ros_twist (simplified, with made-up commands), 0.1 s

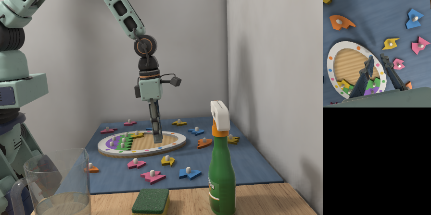R 518 -101 71, 6 -1 -100, -7 -100 0, 25. Base. Camera 542 -1089 373, -1 98 -21, 100 -1 -6

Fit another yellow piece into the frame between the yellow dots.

twist: {linear: {x: 0.071, y: -0.168, z: -0.051}, angular: {x: -0.02, y: 0.14, z: 0.67}}
gripper: {position: 0.025}
cmd_vel: {linear: {x: 0.000, y: 0.000}, angular: {z: 0.00}}
